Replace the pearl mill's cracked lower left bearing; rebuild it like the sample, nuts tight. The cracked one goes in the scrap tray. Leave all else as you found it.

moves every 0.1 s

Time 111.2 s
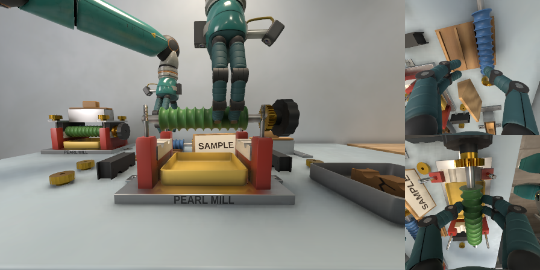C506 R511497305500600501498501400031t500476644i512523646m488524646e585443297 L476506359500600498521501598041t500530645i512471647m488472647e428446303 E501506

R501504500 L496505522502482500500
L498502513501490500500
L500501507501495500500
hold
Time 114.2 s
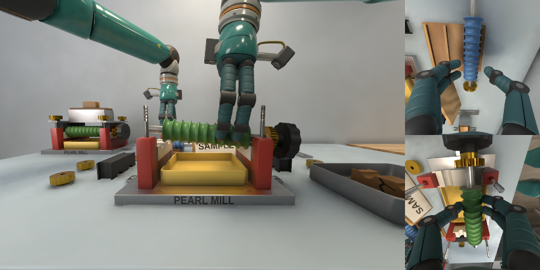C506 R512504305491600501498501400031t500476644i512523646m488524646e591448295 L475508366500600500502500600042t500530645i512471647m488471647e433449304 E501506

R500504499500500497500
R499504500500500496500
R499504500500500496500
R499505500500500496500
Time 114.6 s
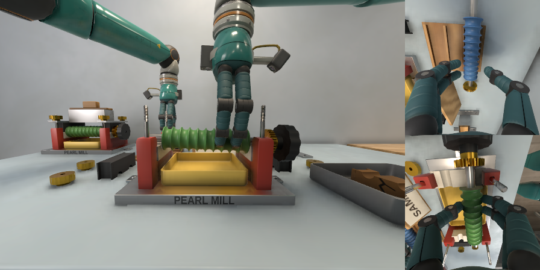C506 R512506305496600501498500400031t500475644i512523646m488523646e588448297 L475508366500600500502500600042t500530645i512471647m488471647e433449304 E501506

R499504500
R499502500500500498500
hold
hold
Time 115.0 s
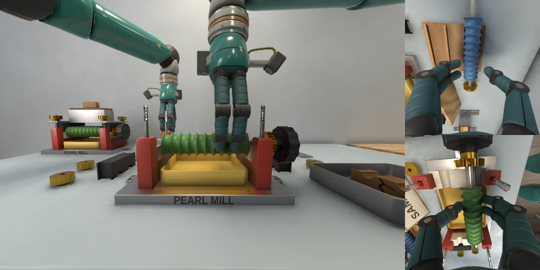C506 R511507305499600501498501400031t500475644i512523646m488523646e586448298 L475508366500600500502500600042t500530645i512471647m488471647e433449304 E501506

R499501500t500536483i500469486m500470487 L500510499
R499503500t500517494i500485495m500485495 L499520498499501501500
Rt500499500i500500501m500500501 L499524499
Rt500498500i500502500m500502500 L499522500500500500500m500501500
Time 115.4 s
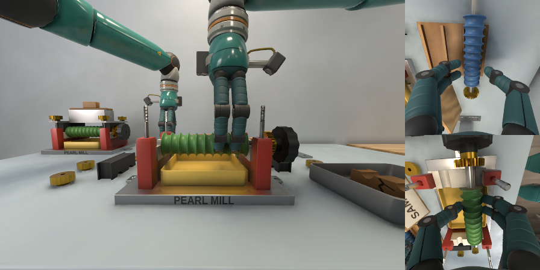C506 R511507305499600501498501400033t500474645i512524646m488524646e586448298 L475515366499600499503501600042t500530645i512471647m488471647e432452305 E501506

R500502500t500498500i500503500m500503500 L500515500t500494499i500505499m500505499
R500499500t500497500i500503500m500503500 L500508500t500497500i500504500m500504500
R501489500500499500500 Lt500495500i500505500m500505500
R501477500500497500500 Lt500500501i500500501m500501500
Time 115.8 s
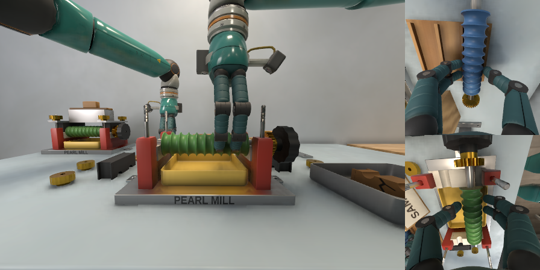C506 R511506305499600500498500400040t500471645i512527646m488527646e586447297 L475519366500600500502500600036t500527645i512474647m488474647e432454305 E501506

R502465501500487500500i500502500m500502500 Lt500483494i500513496m500513496
R504459503500476500500 Lt500467484i500525490m500525490
R510463507500470501500 Lt500458475i500533484m500533485
R517472512500469500500 L500498500t500460477
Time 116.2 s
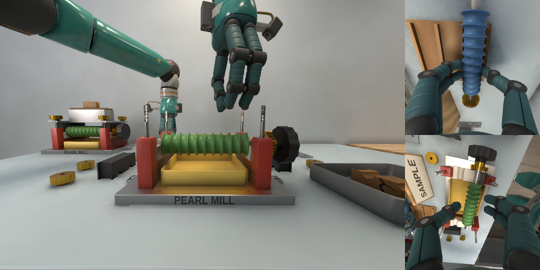C506 R514490306498600500528501404042t500470645i512529646m488529646e588442295 L475519366500600500502500600031t500524644i512476646m488476646e432454305 E501506

R525484518500469500500t500500501 L500490500t500460477i500534485m500534485
R530494523500468500500t500499500e520508494 L501478499
R537504527501468500500t500505500i500496500m500496500e524510492 L504466494
R541510529501468500500t500502500i500498500m500497500 L508459488
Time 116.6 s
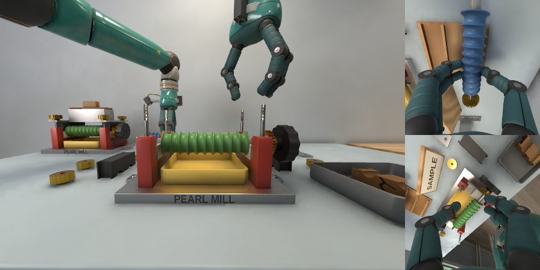C506 R526486316499600500568501427042t500470645i512529646m488529646e596445292 L476511365500600500502500600031t500524644i512476646m488476646e432450304 E501506

R541515529501467500500t500508498i500494499m500494499 L514460479
R537520527501467500500t500500501i500499500m500499500 L520468470e496475491
R530527522501467500500t500504500i500497500m500498500 L524473463
R522532516501469500500t500498501i500501501m500501501 L527476459
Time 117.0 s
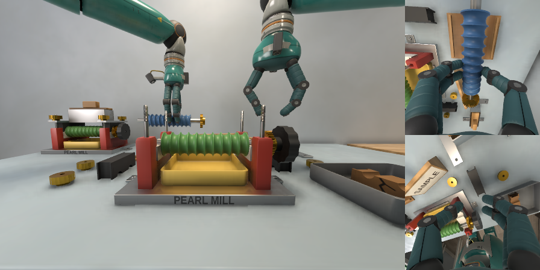C506 R542495327499600500594501467034t500474645i512525646m488525646e605453289 L483497353499600500502500600031t500524644i512476646m488476646e430440301 E501506

R512532509501474500500 L529478457
R505526504501481500500 L528478459
R502517501500488499500 L528478458
R501509500500494499500 L528478457499501499500
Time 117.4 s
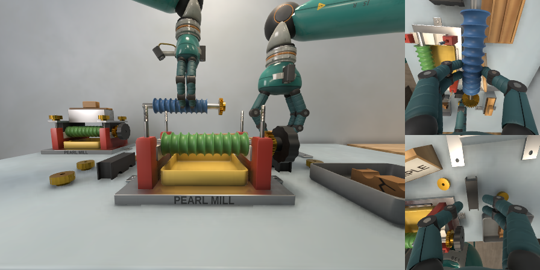C506 R546506330500600500600500496035t500474645i512526647m488526647e608459289 L495488334499600500502500600031t500524644i512476646m488476646e431432297 E501506

R500503500 L526479459498501499500e510482492
R500501500500499500500 L524483464497500500500
L519493472491500500500
R500501500 L513505482485500500500
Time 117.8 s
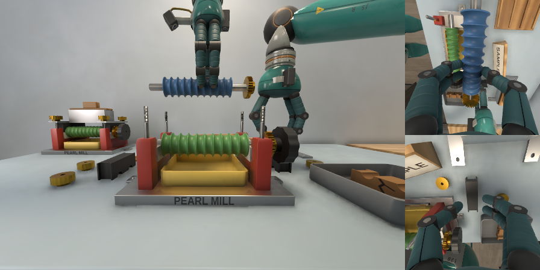C506 R546507330500600500600500499035t500474645i512526647m488526647e607460289 L505482319499600494503506600031t500524644i512476646m488476646e436427295 E501506

L508516492479500500500
L504522498474500500500
L501528501471500501500
L500529502472500501500
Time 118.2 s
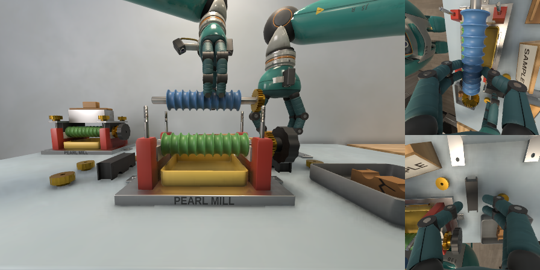C506 R546507330500600500600500499035t500474645i512526647m488526647e607460289 L507490316498591459502541591031t500524644i512476646m488476646e444440302 E501506

L500525501480500500500
L500520500488500500500
L500512500494500500500
L500506500497500500500
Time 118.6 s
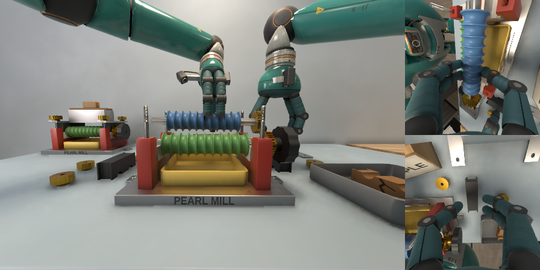C506 R546507330500600500600500499035t500474645i512526647m488526647e607460289 L507499315498580440502560580031t500524644i512476646m488476646e449451305 E501506

L500502501
hold
hold
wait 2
L500499500
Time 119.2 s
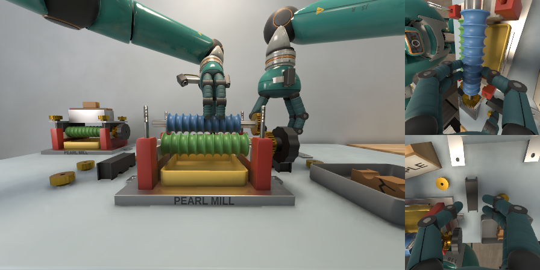C506 R546507330500600500600500499035t500474645i512526647m488526647e607460289 L507500316498579439502561579031t500524644i512476646m488476646e450452305 E501506

L501501499501499502500
L502502499501499504500
L502502499501499505500
L502502500500500504500
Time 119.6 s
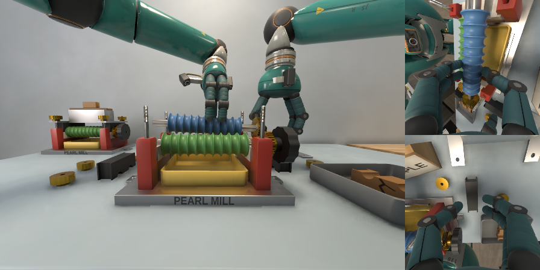C506 R546507330500600500600500499035t500474645i512526647m488526647e607460289 L508501315494580440498560580031t500524644i512476646m488476646e452451305 E501506

L501503500
L499503500
L497502500
L497502500
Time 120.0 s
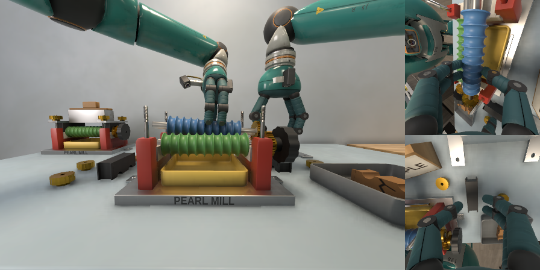C506 R546507330500600500600500499035t500474645i512526647m488526647e608460289 L507502315493580440498560580031t500524644i512476646m488476646e452452305 E501506

L499502500
L501502500
L503502500
L504502500
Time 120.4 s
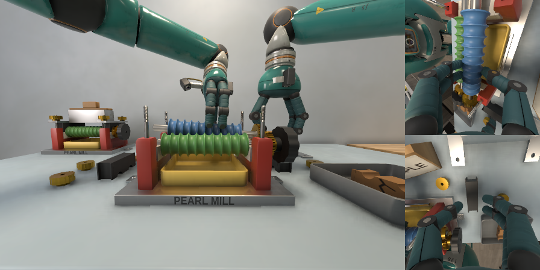C506 R546507330500600500600500499035t500474645i512526647m488526647e608460289 L508504315493580440498560580031t500524644i512476646m488476646e453453305 E501506

L502502500500500499500
L500503500500500498500
L499504500500500497500
L499505501500500496500
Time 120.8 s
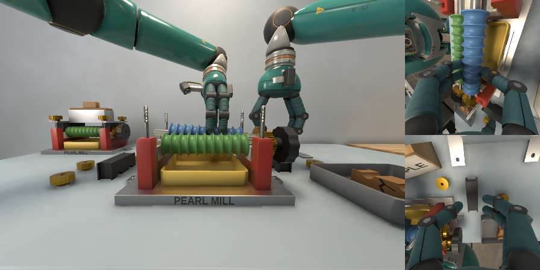C506 R546507330500600500600500499035t500474645i512526647m488526647e608460289 L508506315496580440500560580031t500524644i512476646m488476646e452454306 E501506

L499505501500500496500
L499504500500499497500
L498504500500499497500
L498503500500500498500
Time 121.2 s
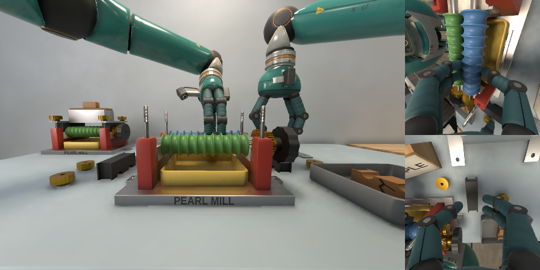C506 R546507330500600500600500499035t500474645i512526647m488526647e607460289 L507508315500580440502560580031t500524644i512476646m488476646e448455306 E501506

hold
hold
L500502500t500476490i500520493m500520493
Lt500498500i500502500m500502500
Lt500501500i500499500m500499500
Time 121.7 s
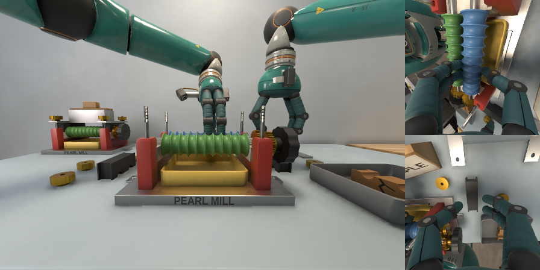C506 R546507330500600500600500499035t500474645i512526647m488526647e608460289 L507508315500580440502560580033t500525644i512475646m488475646e448456306 E501506

L500502500t500503500i500498500m500498500
Li500498500m500498500
L500499501t500502500
L500492505t500501500m500499500
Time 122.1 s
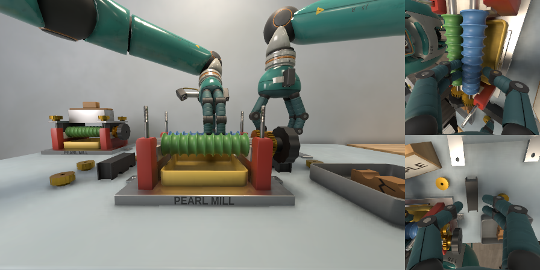C506 R546507330500600500600500499035t500474645i512526647m488526647e607460289 L507508316500580440502560580038t500527644i512472646m488472646e448456306 E501506

L500485510502500500500i500499500
L499480507513501500500m500499500
L498478502524502500500t500502501i500499500e479460490
L495478498529504499500i500499500
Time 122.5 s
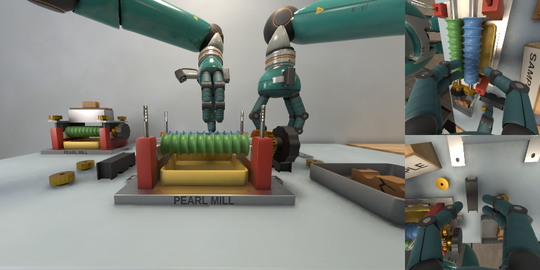C506 R546507330500600500600500499035t500474645i512526647m488526647e607460289 L507499319499592460504540592040t500529645i512472646m488472646e445446304 E501506

L492480497528506499500
L489482498525510498500
L485485499521514498500
L478488499515520498500
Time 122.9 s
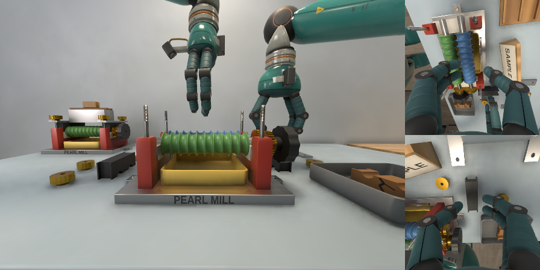C506 R546507330500600500600500499035t500474645i512526647m488526647e607460289 L501492319499600494522506597041t500530645i512471646m488472646e433433298 E501506

L471491500509525498500
L466493501504530499500i500501500
L463495501501534500500i500499500
L462496501499535500500t500496499i500503500m500503500
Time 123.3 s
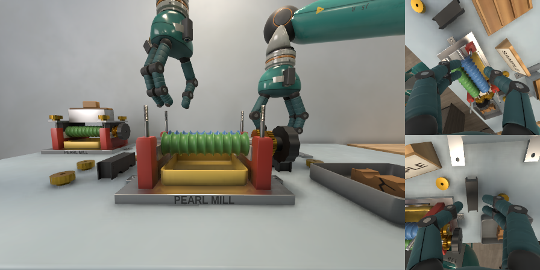C506 R546507330500600500600500499035t500474645i512526647m488526647e608460289 L486490319501600501564499577041t500530645i512471646m488472646e418433294 E501506

L461496501499535501500t500498500i500502500m500501500e469506489
L462496501500535501500t500494499i500505500m500504500e470505487
L463497500500535500500t500500501i500501500m500501500e471507487
L466502501500532500500
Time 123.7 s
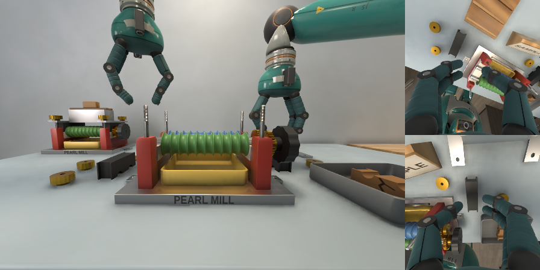C506 R546507330500600500600500499035t500474645i512526647m488526647e608460289 L470488320501600500593499536035t500526645i512475646m488474646e404437289 E501506

L470507501500528501500m500499500
L474514501500524501500t500501500
L479521501500520500500
L485530501500514500500
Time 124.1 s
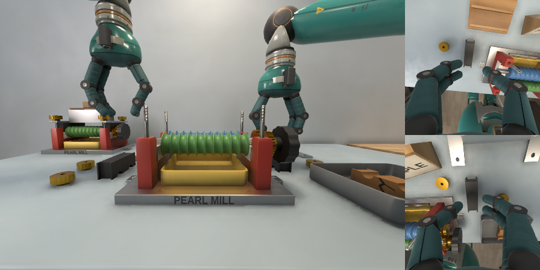C506 R546507330500600500600500499035t500474645i512526647m488526647e608460289 L460496320501600500600499503037t500527646i512474646m488474646e395442285 E501506

L491535500500509500500
L496531500
L498523500e498507501
L500514500e501501501
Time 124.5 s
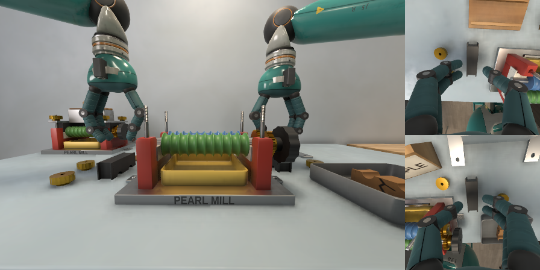C506 R546507330500600500600500499035t500474645i512526647m488526647e608460289 L458508320501600500600499498037t500528646i512474646m488474646e392447285 E501506

L500507500
L500503500
L500501500
hold
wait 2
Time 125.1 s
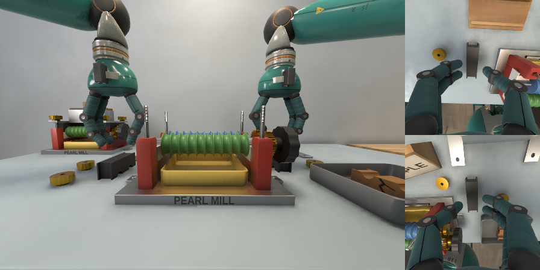C506 R546507330500600500600500499035t500474645i512526647m488526647e607460289 L458509320501600500600499498037t500528646i512474646m488474646e392447285 E501506

R499509500 L500510499500500501500
R499518499501501501500 L500520499
R500523499 L500523499
R500520500i500499500 L500520500t500497500i500503500m500503500
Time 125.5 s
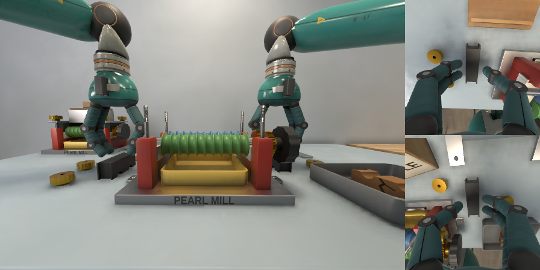C506 R546513329499600501600501498035t500474645i512526647m488526647e609463289 L458515320500600500600500498037t500528646i512474646m488474646e392450286 E501506

R500513500t500505499i500495499m500495499 L500514500t500492498i500505499m500505499
R500507500t500502500i500498500m500498500 L500508500t500497500i500502500m500502500
R500503500t500508498i500494498m500494498 L500503500t500491498i500506499m500506499
Rt500499500i500501500m500500501 Lt500502501i500499501m500500501
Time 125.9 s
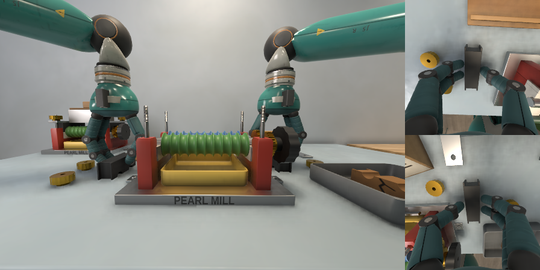C506 R546517330499600501600501498029t500477645i512523646m488523646e609465289 L458520320500600500600500498028t500522645i512477646m488477646e392452287 E501506

Rt500499501 Li500499501
Rt500501501i500498501m500498501 Lt500495499i500504499m500504499
Rt500503501m500495500 Lt500477490i500518494m500518494
Rt500504500i500496500m500494499 Lt500463479i500529487m500529487
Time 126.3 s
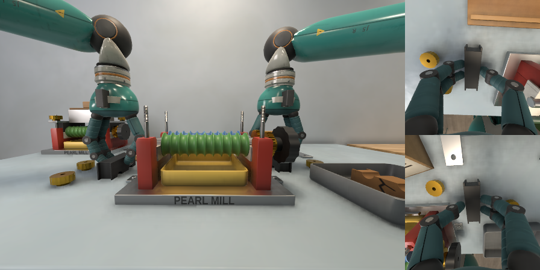C506 R546517330499600501600501498026t500478645i512521647m488521647e609465289 L458520320500600500600500498022t500519644i512480646m488480646e392452287 E501506

Rt500505500i500495500m500495500 Lt500462476i500532485m500531485
Rt500508497i500494498m500494498 Lm500532484
Rt500524489i500482493m500482493 Li500532484
Rt500535479i500472487m500472486
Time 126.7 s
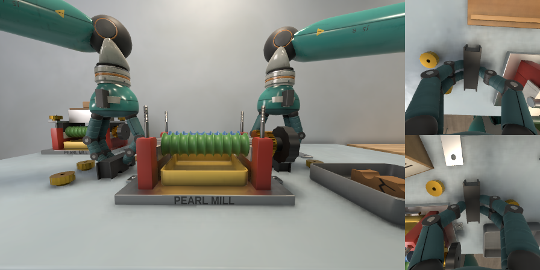C506 R546517330499600501600501498022t500480645i512519646m488519647e609465289 L458520320500600500600500498020t500517643i512480646m488480646e392452287 E501506

Rt500532481i500474488m500473487
Rt500531483m500473488
hold
R500498500t500531483i500473488m500472487 L500498500
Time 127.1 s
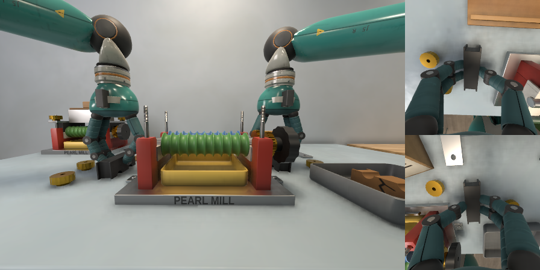C506 R546517330499600501600501498020t500482644i512519646m488519647e609465289 L458520320500600500600500498020t500517643i512480646m488480646e392452287 E501506

R500489500 L500488500
R500478500 L503476499
R499465499e496481500 L512465495
R498456498 L522459490
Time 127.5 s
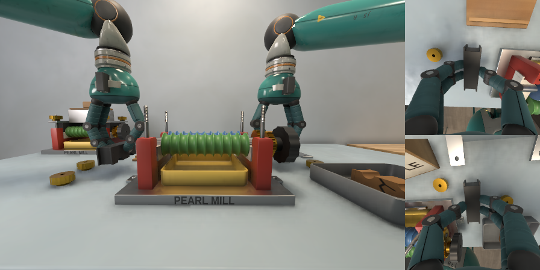C506 R546509329499600501600501498020t500482644i512519646m488519646e608461289 L460511319500600500600500498020t500517643i512480646m488480646e393448287 E501506

R494454495 L529455488
R489458490 L533456486e524475507
R482463484 L534457486
R477467479e486476502 L532460486
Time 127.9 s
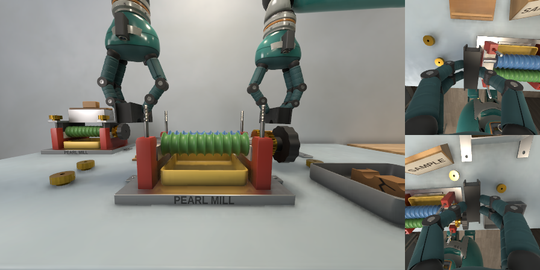C506 R541490325499600501600501498020t500482644i512519646m488519646e604452290 L473492313500600500600500498020t500517643i512480646m488480646e403438289 E501506

R471473474e483471501 L528468488500501500500
R467478471e481477503 L521481491
R468485472e480484505 L512505495
R472492476e483490505 L505524498
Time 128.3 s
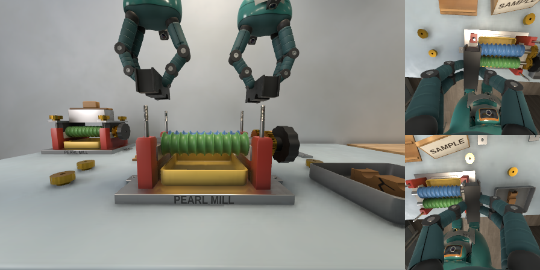C506 R528481314499600501600501498020t500482644i512519646m488519646e596442291 L482484309499600500600501497020t500517643i512480646m488480646e411434292 E501506

R483512485500500500500 L501530500
R493529494 L500523501
R499530499 L500514501
R500522500t500530484 L500508500
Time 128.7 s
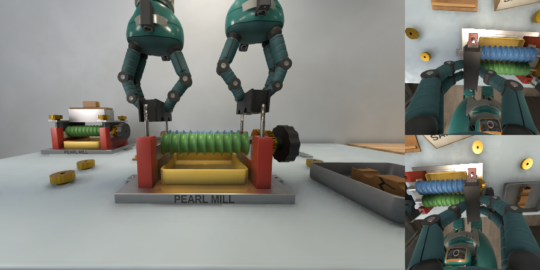C506 R523489310499600501600501498020t500482644i512519646m488519646e595445293 L483494309499600500600501497020t500517643i512480646m488480646e410438294 E501506

R500513500
R500507500
L500500500t500465478
hold
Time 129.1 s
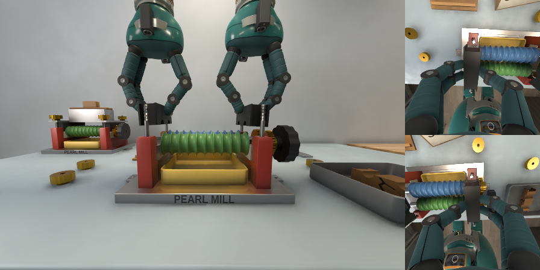C506 R523493310499600501600501498020t500482644i512519646m488519646e595447294 L483495309500600500600500497020t500517643i512480646m488480646e410438294 E501506

R500500500
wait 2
R501501500500499499500 L500501500500500501500
R501503500499499498500 L500503500499499503500
R501504501499499498500 L500504501499499503500
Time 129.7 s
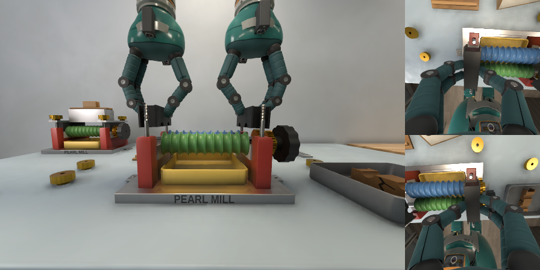C506 R523494310501600500600499499020t500482644i512519646m488519646e595447294 L483496309497600499600503498020t500517643i512480646m488480646e411438294 E501506

R501505501 L500505501
R500505500 L500505500
R500505499 L500505499
R500505500 L500505500
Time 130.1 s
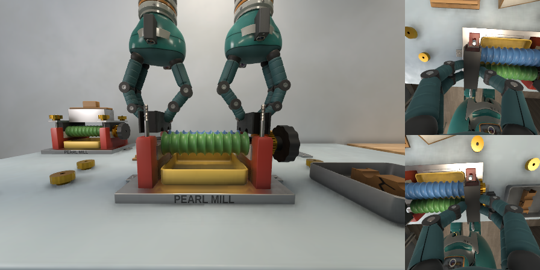C506 R523496310501600500600499499020t500482644i512519646m488519646e595448294 L483498309496600499600504498020t500517643i512480646m488480646e412439295 E501506

R500505500 L500505500
R500505500 L500505500
R500504500 L500505500
R500504500 L501505500
